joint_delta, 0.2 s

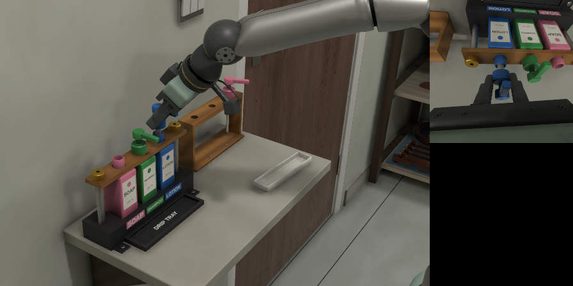R joints 35 19 58 99 -35 37 28, 631 116 186, 60 11 -79, -17 99 0, 29. Torso joints 380. Camera -46 937 742, 48 -72 -50, -83 -56 2

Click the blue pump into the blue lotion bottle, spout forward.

R489503485516487480514489
